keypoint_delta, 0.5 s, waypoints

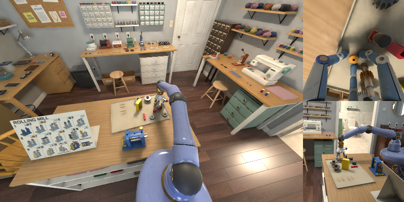R 80 765 699, 0 100 0, -98 0 -20, 36, tips 0 -26 147, 22 12 147, -23 13 146. Base. Camera 785, 0 72 70, 100 0 0

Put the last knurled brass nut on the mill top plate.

R500501501487500496513500502t500508500i493497500m506497500 B500500500
